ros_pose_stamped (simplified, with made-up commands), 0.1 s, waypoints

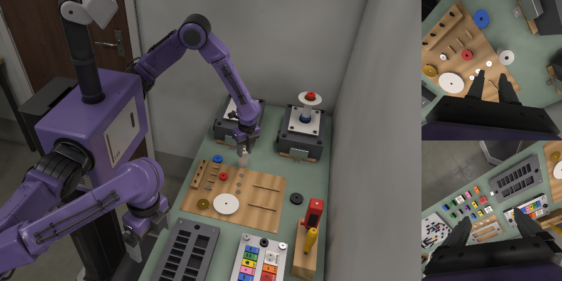R 369 -330 374, 0 0 -100, 29 96 0, 94. L 474 286 129, -1 0 -100, 72 69 0, 33. Base. Camera 628 -732 1092, -21 72 -66, 96 29 1
right_pose: {position: {x: 0.3692, y: -0.3302, z: 0.3735}, orientation: {x: 0.147, y: 0.989, z: 0.001, w: 0.000}}
right_gripper: {position: 0.0940}
left_pose: {position: {x: 0.4743, y: 0.2862, z: 0.1287}, orientation: {x: -0.391, y: -0.921, z: 0.000, w: 0.004}}
left_gripper: {position: 0.0328}
base: {forward: 0.0000, left: 0.0000, turn_left: 0.000}

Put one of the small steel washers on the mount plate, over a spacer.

right_pose: {position: {x: 0.3692, y: -0.3299, z: 0.3731}, orientation: {x: 0.145, y: 0.989, z: 0.000, w: -0.001}}
left_pose: {position: {x: 0.4755, y: 0.2728, z: 0.0512}, orientation: {x: -0.440, y: -0.898, z: 0.000, w: -0.001}}
